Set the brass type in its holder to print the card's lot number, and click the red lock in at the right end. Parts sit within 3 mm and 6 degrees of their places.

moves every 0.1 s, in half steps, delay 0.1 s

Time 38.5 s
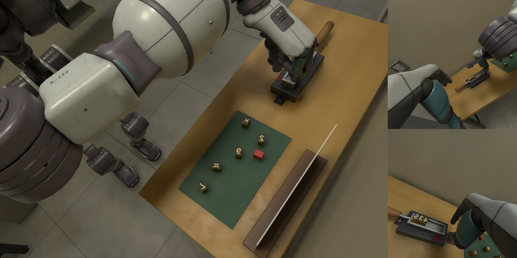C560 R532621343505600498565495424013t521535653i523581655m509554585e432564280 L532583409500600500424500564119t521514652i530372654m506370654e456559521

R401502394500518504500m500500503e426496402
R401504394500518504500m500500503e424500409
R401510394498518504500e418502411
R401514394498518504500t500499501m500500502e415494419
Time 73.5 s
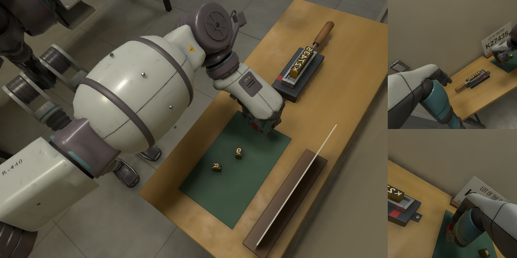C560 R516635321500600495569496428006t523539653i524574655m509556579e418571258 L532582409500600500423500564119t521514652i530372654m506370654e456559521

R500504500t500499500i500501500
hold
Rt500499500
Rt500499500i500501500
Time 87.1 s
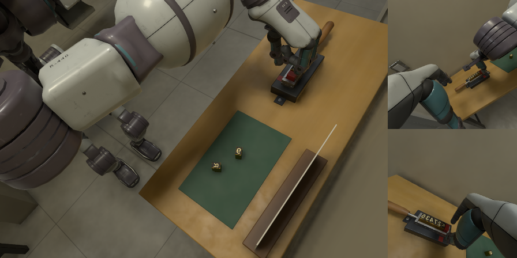C560 R536620350503600498571497429014t522534653i523582655m508554593e435560287 L532582409500600500423500564119t521514652i530372654m506370654e456559521

R518518495e510530503
R516526495e510548499
R508530498t500501501i501497500e508544498
R500522500t500505501i501494500
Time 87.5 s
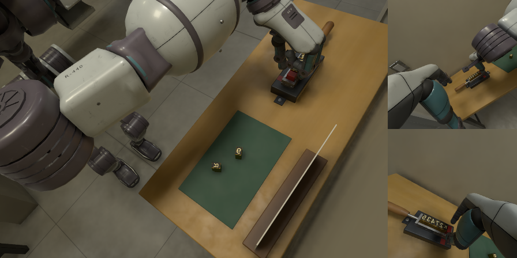C560 R539624349502600498571497429014t522534653i523582655m508554593e436566287 L532582409500600500423500564119t521514652i530372654m506370654e456559521

R496518500t500505500i501494500
R498508500t500506500i500494500
R502506500t500506500i501494500
Rt500501499i500498499
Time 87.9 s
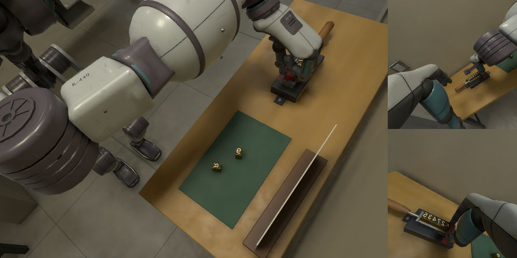C560 R539627349503600498571497429006t522539654i524577656m508554593e437569287 L532582409500600500423500564119t521514652i530372654m506370654e456559521

R500502500t500505498i501493497m500500499
Rt501510496i502488496m501499496
Rt501515496i502485496
Rt501512497i502487497m500500496
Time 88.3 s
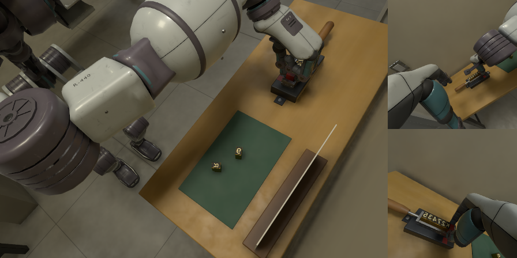C560 R539628349503600498571497429004t521540653i524575655m509553591e437569287 L532582409500600500423500564119t521514652i530372654m506370654e456559521

R500498500t501509498i501489497m500500496
Rt501507498i501491497m500500496
R500498500t501507498i501492497m500500496
Rt501506499i501493498m500500496
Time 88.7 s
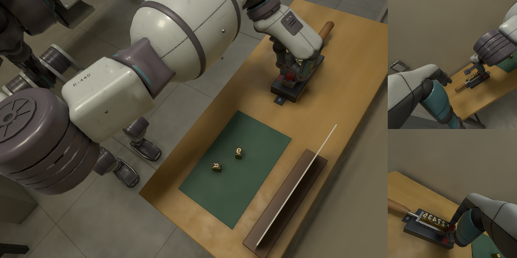C560 R539627349503600498571497429005t521539653i524575655m509553586e437569287 L532582409500600500423500564119t521514652i530372654m506370654e456559521

R498498500t501506499i501494499m500500496
Rt501505499
R500498500i501494498m500501498
Rm500502499
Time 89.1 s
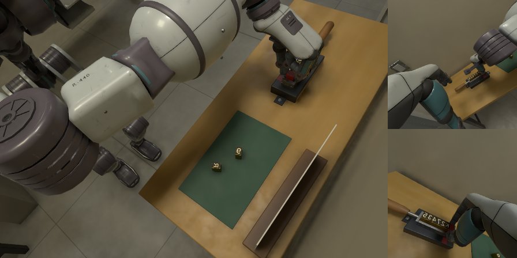C560 R539627349503600498571497429005t521540653i524576655m509553582e437569287 L532582409500600500423500564119t521514652i530372654m506370654e456559521

hold
Ri501495499m500501501
R500498500t501506498i501494498
R500490500t501511497i501489497
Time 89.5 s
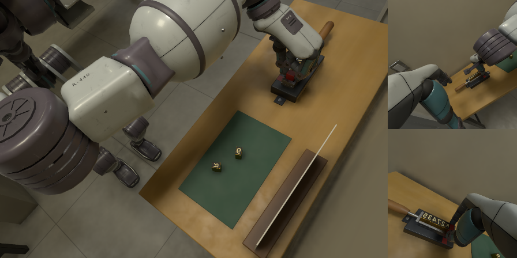C560 R539627349503600498571497429006t521539653i524576655m509555581e437569287 L532582409500600500423500564119t521514652i530372654m506370654e456559521

R500480500t502514496i502486496m500500499
R500474500i502486496m500500498
R500476500
R498484500m500500498
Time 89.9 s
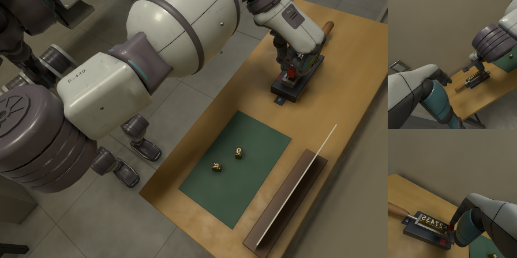C560 R539623349503600498571497429005t521540653i524575655m509556580e436568287 L532582409500600500423500564119t521514652i530372654m506370654e456559521

R496492498502502500500
R496498498
hold
hold
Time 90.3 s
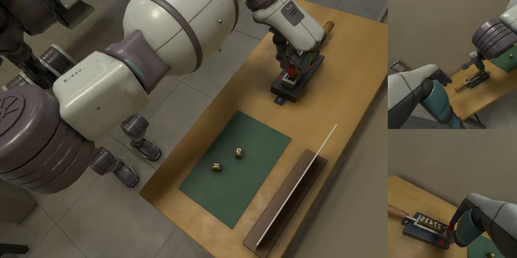C560 R538621349503600499570497429005t521540653i524574655m509555579e436567286 L532582409500600500423500564119t521514652i530372654m506370654e456559521

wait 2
R500508502498498500500
R502514504e502496506
R502516504e504498508
R502512504498500500500e504502508
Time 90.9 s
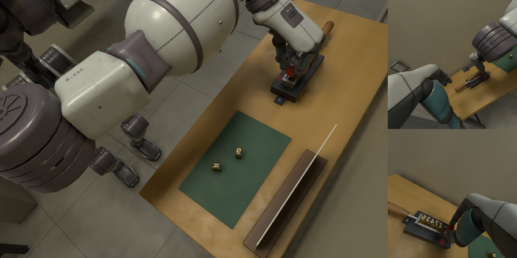C560 R538623349503600498571497429005t521540653i524574655m509555579e436567287 L532582409500600500423500564119t521514652i530372654m506370654e456559521

R500510502
R500510502
R500510500
R502508498
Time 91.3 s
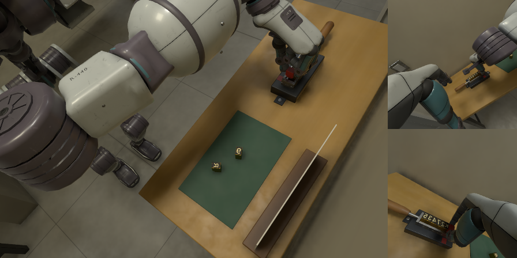C560 R539625350502600497571496429005t521540653i524574655m509555579e437568288 L532582409500600500423500564119t521514652i530372654m506370654e456559521

R504508496
R504506496
R502504498
R500504500
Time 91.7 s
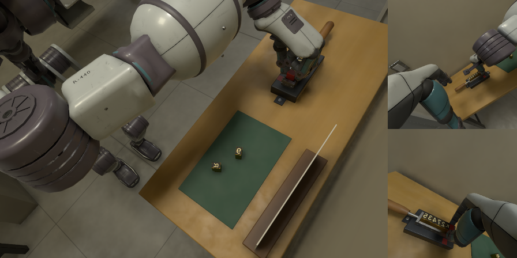C560 R539627349502600497571496429005t521540653i524574655m509555579e437569288 L532582409500600500423500564119t521514652i530372654m506370654e456559521

hold
hold
hold
R498502502t503525491i504476490m500500501
R498504502t506540483i508462481m500500502
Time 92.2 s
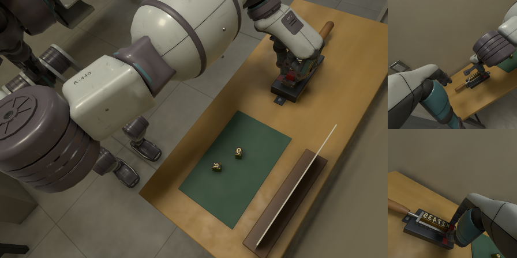C560 R539627349502600497571496429005t521540653i524575655m509555579e437569287 L532582409500600500423500564119t521514652i530372654m506370654e456559521

R500508500500504500500t506545478i509456476m500500501
R500512500500508500500t507545478
R500518502m500500499
R500524502
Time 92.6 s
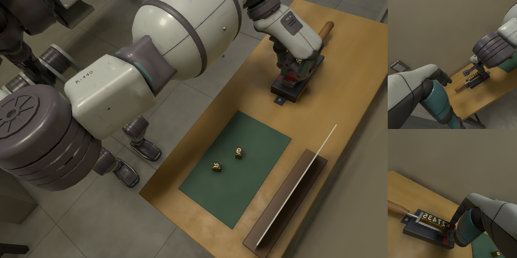C560 R539628349503600497568495427003t521542652i524574655m509555580e437570288 L532582409500600500423500564119t521514652i530372654m506370654e456559521

R500530500
R500534500
R500536500502500504500
hold
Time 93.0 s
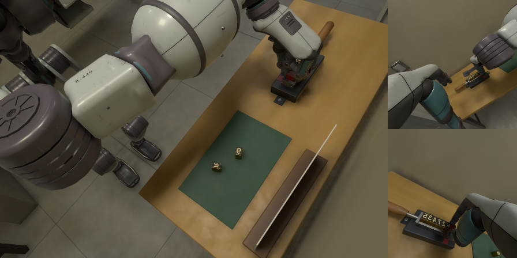C560 R539628349504600496568494427003t521542652i524574655m509555579e438570288 L532582409500600500423500564119t521514652i530372654m506370654e456559521

hold
R500526502
R500516502
R500510500502496504500e500498498
R500504500502492504500
R500502500502494502500
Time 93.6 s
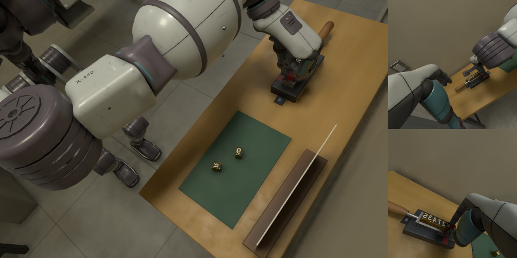C560 R539628349503600496569495427003t521542652i524574655m509555579e437570288 L532582409500600500423500564119t521514652i530372654m506370654e456559521

hold
hold
Rt506541480i508458477m500501499
Rt505536484i507463482m500501498
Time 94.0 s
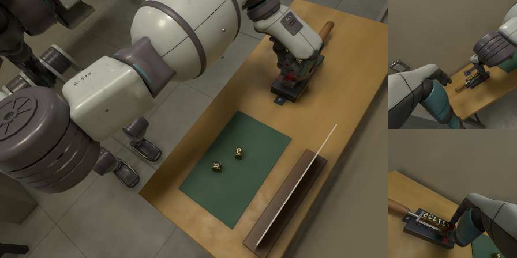C560 R539628349503600497571496429003t521542652i524574655m509555579e437569287 L532582409500600500423500564119t521514652i530372654m506370654e456559521

R500502502t504529488i505469486m500501498
R500500502t504523492i504475490m500501498
Rt503516495i502482494
R500498500t502510497i500488496m500500499
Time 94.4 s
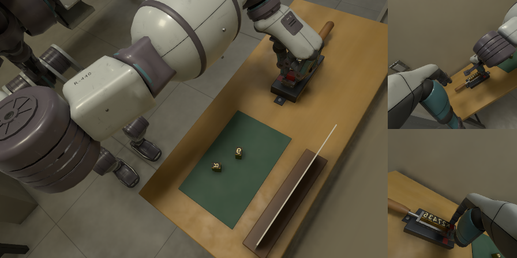C560 R539628349503600497571496429005t520541652i525575655m509557577e437569287 L532582409500600500423500564119t521514652i530372654m506370654e456559521

Rt502509498i501490497m500499501
Rt502508498i501491497
Rt502507499i501492498
Ri501493498m500500501
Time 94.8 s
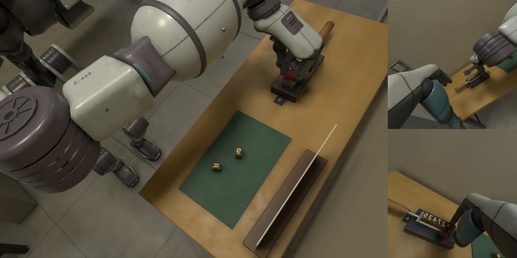C560 R539627349503600497571496429006t521540653i524575655m509556577e437569287 L532582409500600500423500564119t521514652i530372654m506370654e456559521

Rt501506499i501494499m500500502
hold
Rm500499502
Ri501494498m500499502
